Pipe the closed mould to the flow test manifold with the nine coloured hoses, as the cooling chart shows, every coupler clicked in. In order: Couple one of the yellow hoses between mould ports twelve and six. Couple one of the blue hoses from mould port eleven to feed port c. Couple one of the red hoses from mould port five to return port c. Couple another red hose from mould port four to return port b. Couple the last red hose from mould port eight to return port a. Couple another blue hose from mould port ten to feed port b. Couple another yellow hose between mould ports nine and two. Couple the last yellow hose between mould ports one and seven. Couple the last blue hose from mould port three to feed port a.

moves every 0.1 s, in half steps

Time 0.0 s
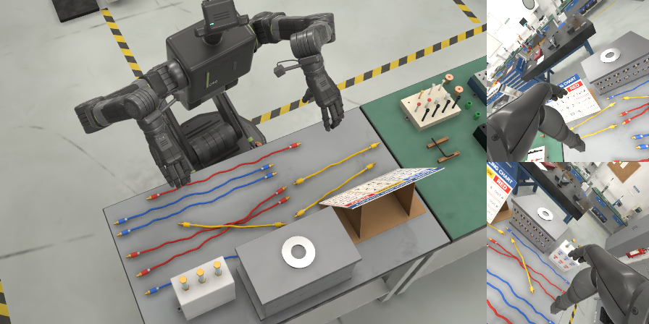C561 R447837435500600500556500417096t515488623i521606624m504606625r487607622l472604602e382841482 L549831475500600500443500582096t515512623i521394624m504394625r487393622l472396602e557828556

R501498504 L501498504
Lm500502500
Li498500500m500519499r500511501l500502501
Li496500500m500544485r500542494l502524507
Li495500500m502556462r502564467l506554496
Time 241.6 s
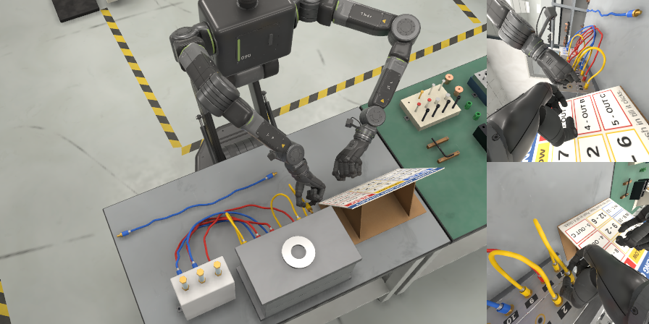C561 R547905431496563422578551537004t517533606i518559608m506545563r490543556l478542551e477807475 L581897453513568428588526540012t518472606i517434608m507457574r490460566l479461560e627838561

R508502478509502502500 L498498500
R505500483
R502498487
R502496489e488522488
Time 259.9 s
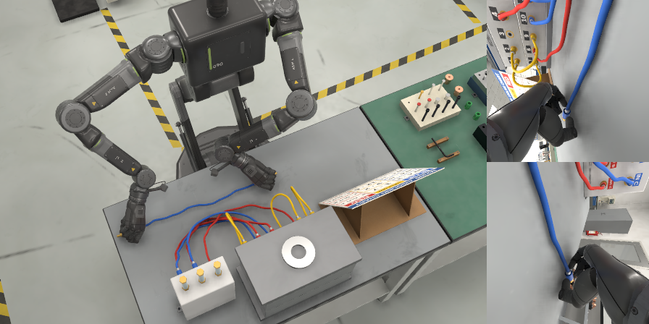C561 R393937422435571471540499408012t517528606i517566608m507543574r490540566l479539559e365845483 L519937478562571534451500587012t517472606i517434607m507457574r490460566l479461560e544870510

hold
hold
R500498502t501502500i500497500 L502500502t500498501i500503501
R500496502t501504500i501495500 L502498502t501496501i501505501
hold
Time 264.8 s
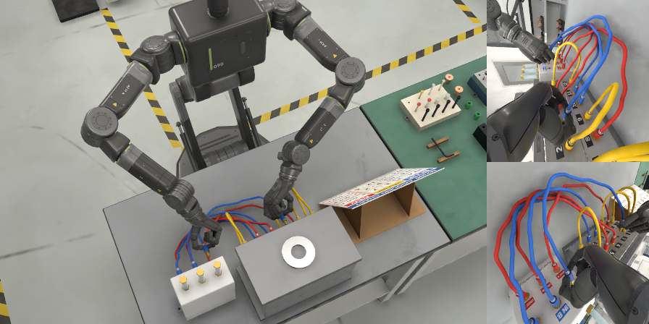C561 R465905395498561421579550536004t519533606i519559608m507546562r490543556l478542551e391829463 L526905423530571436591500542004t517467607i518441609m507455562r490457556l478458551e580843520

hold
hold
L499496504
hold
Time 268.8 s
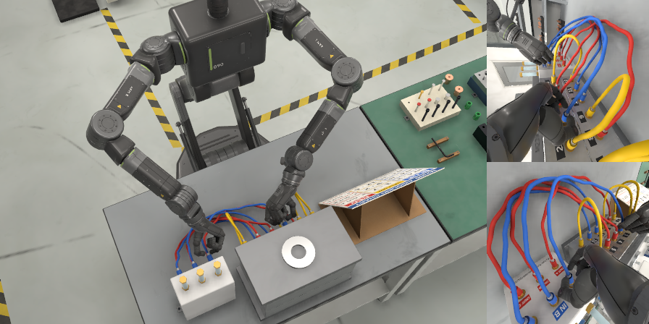C561 R467905391497561421578550537009t519530607i518562607m507545565r490542557l478541552e395830461 L527905419529571435591500541010t520471607i518437607m507455565r490458557l478459551e577840518

R502500502500500500500t498500500m500498507r500498507l501498506 Lt498500499m500502508r500501505l500501504
Rt499500500m499500506r500499504l500499504 Lt498499500m500500506r500501503l501502504
Rm499500504r500501503l500500503 Lt498499500m500500504r500502504l501501504
Rt500505500i501496501m500500504r500499504l500499503 Lt499496500i500505500m499500503r500501505l501501505
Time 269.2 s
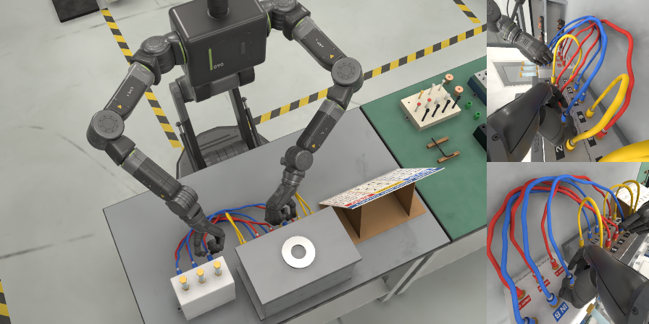C561 R468905391497561421578550537008t518530607i518563607m506544573r490542563l478540557e396830461 L527905418529571436591500541008t517470606i518437608m507457573r490460563l479461557e577840518

R499496504m500500502l501499503 L500496502500498500500t500495500
Ri501495500
R500496502i500494500 L498496502i501505500
R504496499t499501500i500495500 L500496500i501505500
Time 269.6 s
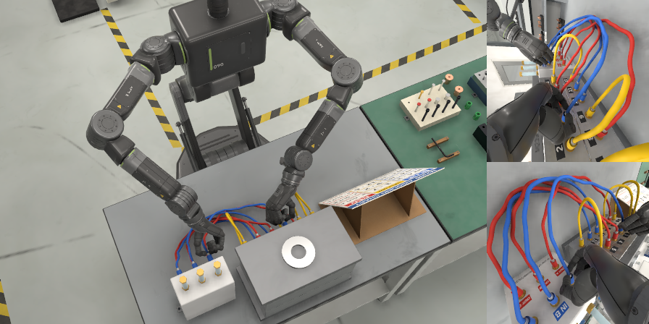C561 R467905391497561421578550537000t518535607i519557608m506544574r490540566l479539560e395830461 L527905418530571436591500542000t518465606i519442608m506457574r490460566l479461560e577841518

R506496497t499502500i500495500 L504496497t500498500i501505500
R507494493t500502500i501495500 L507496493t500498500i501505500
R510494486t500503500i501495500 L508496486t499497500i500505500
R512492479498500498500t500499499i500499499 L511494482t499497500i500505499
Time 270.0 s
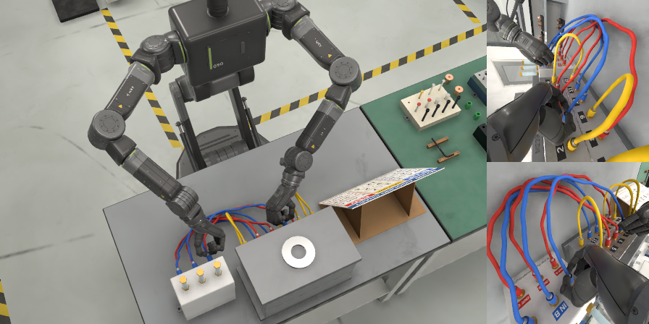C561 R468905390497562421578550537000t518535607i519553608m506544574r490540566l479539560e397830461 L527905417529571436591500542000t519464606i519447608m506457574r490460566l479461560e576840517

R516492475t500504497i501496497m500500499r500500499l500500499 L516492477t499499499i500502499
R515494473t500508496i501493496m500500497r500500497l500500497 L522496474t499495498i501505497m500499498r500500498l500499498
R511498470t500511496i501490496l501500497 L522502474t500491496i502509495m501500497r500500497l501500497
Rm500500497r500500497 L522504476t499490496
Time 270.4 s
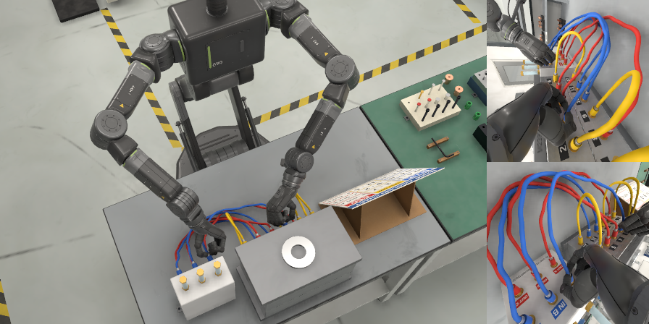C561 R468904388498561421579550536000t519537604i522553606m506544571r490540564l479539557e398831460 L528904416529571436591501542000t520464605i519448606m506457572r490460564l479461558e574837515

R512498475m500500497r500500497l501501497 L516504479m500500497r500500497l501500497
R512496488i498491496m500500497 L514500487m500500497r500500497
R508496499m500500497r500500497 L509500496m500500497l500500497
R501498506m500500497r500500497l500500498 L505502505m500500497r500500497l500500498
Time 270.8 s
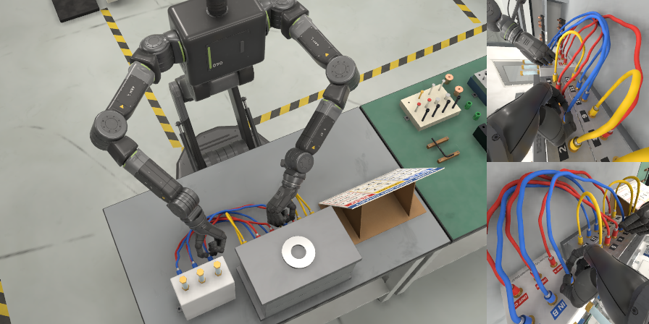C561 R469905389498561421579550536000t519537605i521553607m506544568r490540560l479540554e398831460 L528904416529571436591500542000t519464605i519448607m507457569r490460561l479461555e574838516

R498498511m500500497l500500498 L502502512m500500497l500500498
R496498513m500500497r500501497l500500498 L500500512i502509495m500500497r500499497l500499498
Rm500500497l500501498 L498498511m500500497l500499498
Rt500508496i500492496m500501498 Lt500492496i502508495m500500497
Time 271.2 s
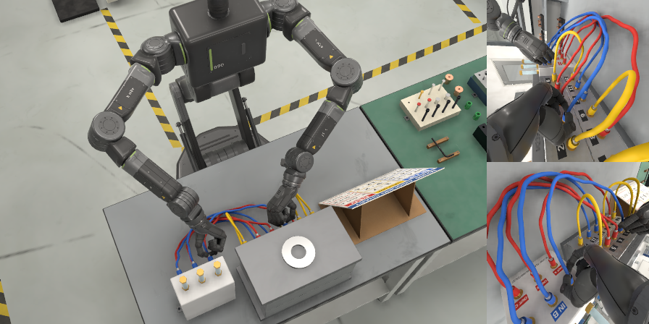C561 R469905390498561421579550536000t519536606i521553608m506544564r490540558l479540552e396831461 L528905417530571436591500542000t519464606i519447608m507457565r490459558l479460553e576840517

Rt500505497i499494497m500501498r500501499 Lt499495498i501506497m500499498r499499498l500499499
Rl500501499 Lt499494497i501507496l500499499
Rt499506497r500501499 Lt499492496i500508495m500499499r499499499
Rt500507496i501493496r499501499 Lr500498499l500499499
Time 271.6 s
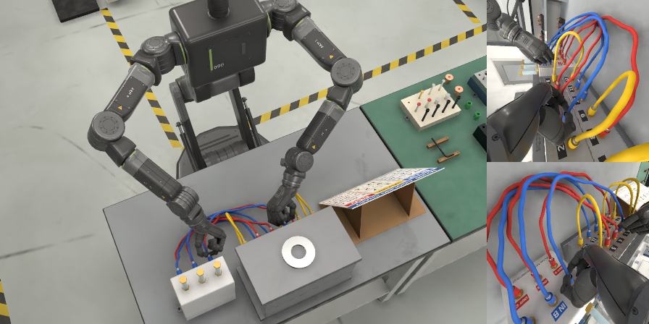C561 R469905390498561421579550536000t518536606i519553608m506545563r490541556l478542551e396831461 L528905417530571436591500542000t519464606i519447608m507455563r490458556l478459551e577840517

Lr500499500
R501496504t500505497i501496497m500500502r500501501l500500501 L499498504t499494497i501506496m500500501r500500501l500500501
R500496502t500499500i499504499m500499506r500499504l500499503 L498498502t499501500i500497499m500501505r500500503l501502503
Rt499494501i497511500m500498508r500498508l500499505 Lt499507501i499489500m500501510r500502508l501503506
